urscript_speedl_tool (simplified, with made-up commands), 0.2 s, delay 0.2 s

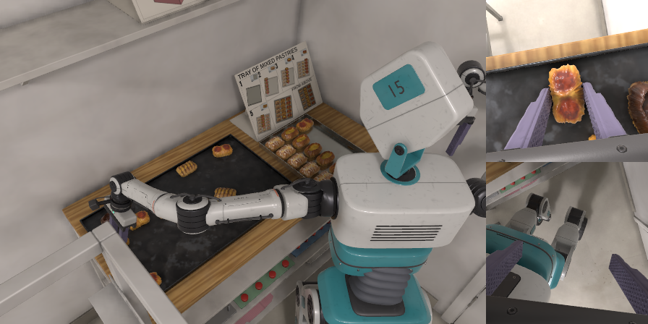R 585 868 896, -13 98 -15, 98 16 16, 128. L -420 1160 752, -23 95 -19, -64 0 77, 47. Base. Camera 1183, 0 72 70, 100 0 0

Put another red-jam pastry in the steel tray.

right: speedl(in_tool([0.000, 0.000, 0.000, 0.00, 0.00, 0.00]), a=5)
right: rq_move(0)
left: speedl(in_tool([-0.036, -0.006, -0.155, -0.12, -0.01, 0.36]), a=5)
left: rq_move(163)
set_base([0.000, 0.000, 0.00])
